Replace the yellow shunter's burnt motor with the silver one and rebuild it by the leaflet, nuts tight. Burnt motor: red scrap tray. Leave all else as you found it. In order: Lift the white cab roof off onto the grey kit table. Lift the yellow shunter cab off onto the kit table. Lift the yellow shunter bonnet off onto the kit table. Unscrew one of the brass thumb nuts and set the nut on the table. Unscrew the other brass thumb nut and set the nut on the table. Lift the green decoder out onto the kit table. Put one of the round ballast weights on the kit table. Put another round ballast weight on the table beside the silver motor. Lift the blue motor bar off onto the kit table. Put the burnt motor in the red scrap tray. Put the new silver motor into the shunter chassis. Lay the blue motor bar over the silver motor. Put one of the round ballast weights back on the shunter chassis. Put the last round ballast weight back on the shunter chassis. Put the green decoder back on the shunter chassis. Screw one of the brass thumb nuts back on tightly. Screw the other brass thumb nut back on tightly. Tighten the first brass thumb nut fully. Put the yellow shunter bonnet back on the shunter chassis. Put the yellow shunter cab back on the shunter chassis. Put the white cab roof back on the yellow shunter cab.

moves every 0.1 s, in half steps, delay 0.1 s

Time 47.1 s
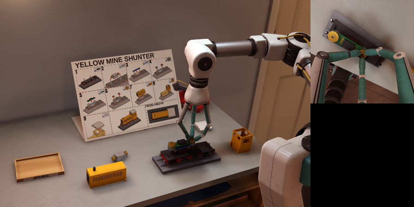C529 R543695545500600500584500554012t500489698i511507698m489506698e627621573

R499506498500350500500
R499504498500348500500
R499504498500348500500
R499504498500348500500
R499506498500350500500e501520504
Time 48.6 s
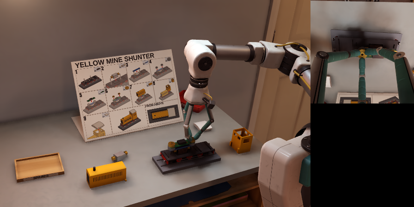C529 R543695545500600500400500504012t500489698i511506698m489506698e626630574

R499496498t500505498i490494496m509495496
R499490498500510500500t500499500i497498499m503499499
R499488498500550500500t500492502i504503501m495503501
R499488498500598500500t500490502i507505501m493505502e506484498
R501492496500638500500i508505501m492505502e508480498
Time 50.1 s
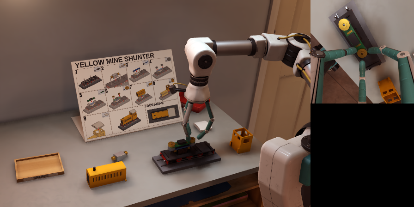C529 R543694545500600500568500573030t500478700i518511699m481511700e627622573

R499498498500664500500
R501498497500664500500
R499496498500664500500e506472492
R499498496499662498500
R499498496499662498500
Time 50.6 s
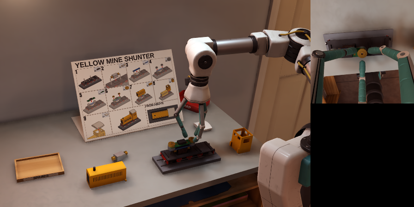C529 R543694546500600500596500472030t500478700i518511699m481511700e628617572

R499498496499662498500e498468488
R499498498500664500500
R499498498502664499500
R501498496502662499500
R499498496500662500500
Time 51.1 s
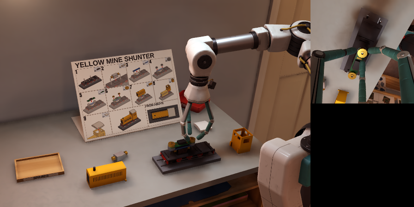C529 R543694545500600500517500402030t500478700i518511699m481511700e628610569

R499498498500662500500e501464485
R499500498500664500500
R499504498500656500500
R499508496500614500500
R499512496500566500500
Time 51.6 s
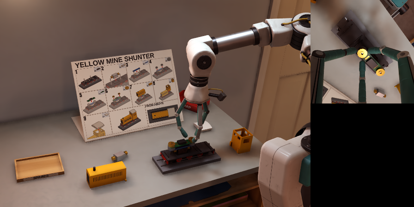C529 R543695545500600500421500439030t500478700i518511699m481511700e627603566

R501510497
hold
hold
R499500498
hold
hold
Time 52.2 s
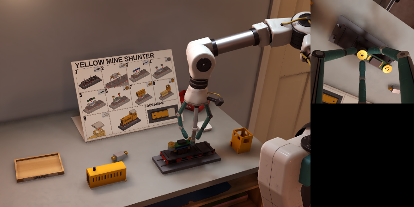C529 R543696545500600500411500455030t500478700i518511699m481511700e627602565

Rt500505500i496497500m505497500
hold
Rt500505500m505497500
Rt500501500i500499500m505497500
Rt500504499i495497499m505497498
Rt500508497i490494496m510494495
Rt500509497
Rm510495496
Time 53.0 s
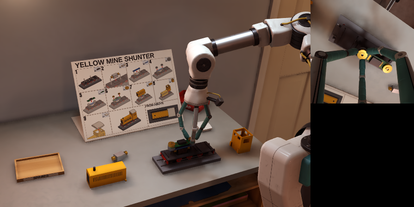C529 R543697546500600500411500455020t500484699i515508699m486508699e627602565

R499498496500476500500t500507498
R499498496500432500500i491494497m510494497
R499498496500388500500t500508498
R499496496500362500500i491494497m511494497e506536517
R499498498500352500500t500509497m512495496
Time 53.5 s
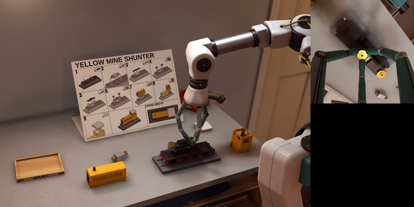C529 R543697545500600500433500426020t500484699i514509699m486508699e627604567

R499498496500350500500i490493496m513494496
R499498498500350500500t500510497i488492496m514494495e507532515
R499498496500350500500t500510497i488491495
R499496496500350500500m515495495
R499498496500348500500i488490495
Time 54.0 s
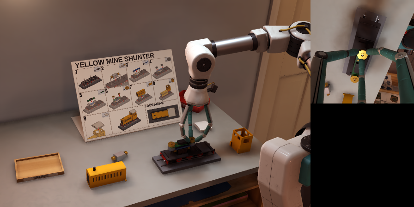C529 R543697546500600500527500404019t500484699i514509699m486507699e627611569

R501496497501348502500e508528510
R501498497501348502500
R501496497501348502500
R499498498500348500500
R499498498500350500500e501528508
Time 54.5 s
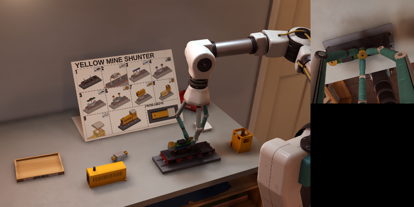C529 R543696545500600500597500474019t500484699i514508699m487508699e628616571

R499498498500350500500
R499498498501350502500
R499498498501348502500e502522506
R499498498501348502500
R499496498500348500500
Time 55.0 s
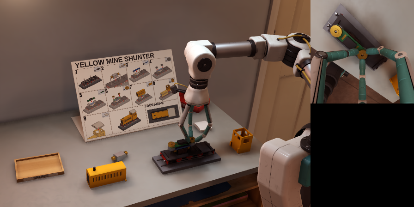C529 R543696545500600499572500569019t500484699i514508699m487508699e627621573

R499498498500348500500
R499498498500350500500e499522504
R499498498501350502500
R499496498501350502500
R499498496500348500500
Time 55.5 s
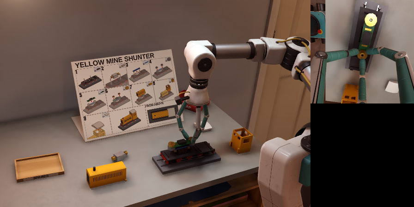C529 R543696545500600500478500598019t500484699i515508699m487508699e627625574

R499498496500348500500e499514503
R499498496500348500500i486493495m514493495
R499496496500348500500
R499498496500374500500i488491496
R499498496500416500500
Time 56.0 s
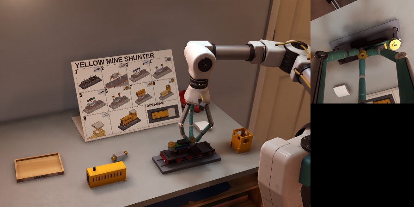C529 R543696545500600500405500531019t500484699i513510699m486508700e627628574

R499498496
hold
hold
hold
R499488496t500507498i491493496m511495496
R499482496500508500500t500503499i497498499m504498499
